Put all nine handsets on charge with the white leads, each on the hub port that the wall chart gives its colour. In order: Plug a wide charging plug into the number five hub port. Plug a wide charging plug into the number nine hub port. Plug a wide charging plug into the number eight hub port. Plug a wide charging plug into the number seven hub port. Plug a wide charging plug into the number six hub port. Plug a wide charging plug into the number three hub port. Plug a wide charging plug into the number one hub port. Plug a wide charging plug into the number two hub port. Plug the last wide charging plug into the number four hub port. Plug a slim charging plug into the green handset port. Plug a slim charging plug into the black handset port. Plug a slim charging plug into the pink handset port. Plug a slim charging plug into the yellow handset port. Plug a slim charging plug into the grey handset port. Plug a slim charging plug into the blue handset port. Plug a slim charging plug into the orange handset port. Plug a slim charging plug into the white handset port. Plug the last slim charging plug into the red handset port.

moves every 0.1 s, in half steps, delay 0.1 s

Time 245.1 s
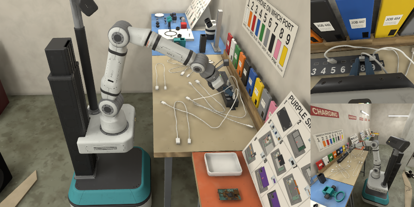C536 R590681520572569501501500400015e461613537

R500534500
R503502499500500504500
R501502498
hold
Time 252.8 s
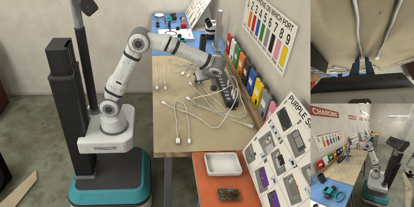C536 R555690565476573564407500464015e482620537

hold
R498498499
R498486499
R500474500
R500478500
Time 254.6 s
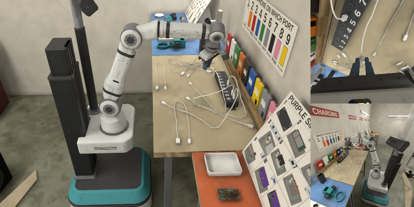C536 R563664553499594534428522434015e472616540

R529488458469470456500
R529490458469470456500
R529496458469470456500
R529500460469470456500
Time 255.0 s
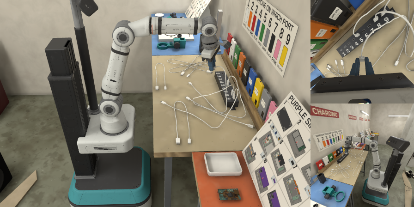C536 R570661545524596515454525415015e463613541

R528504462469470456500
R532510462469470456500
R537516462469468456500
R544524460471470457500
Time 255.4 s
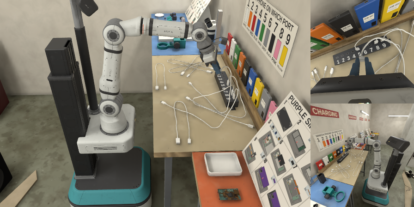C536 R577661537553585503482515403015e453611541

R551542464478478466500
R556558468486486476500
R541558481492492488500
R519546491
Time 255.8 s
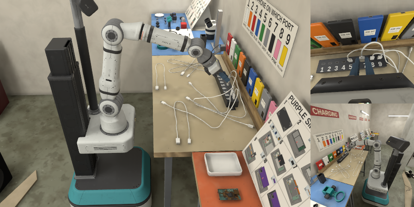C536 R587669529572570501501501400015e455611540

R505526498
hold
hold
hold
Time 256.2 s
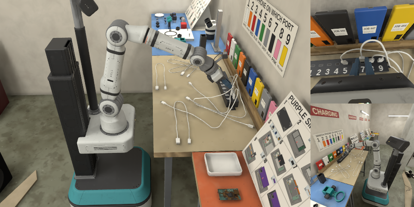C536 R590676528573568501502499400015e458612539

R499502502
R499506502
R499510502
R500512500
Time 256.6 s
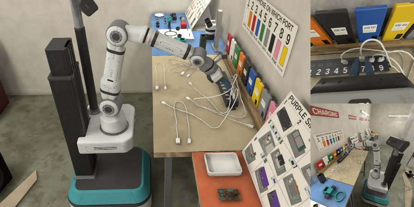C536 R590676528573568501502499400015e458612539

R500512500
R500512500
R500512500
R498512499
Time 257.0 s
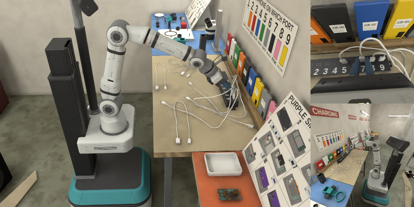C536 R590679528573568501502499400015e459612539

R498516499
R498520499
R499522502
R499526502
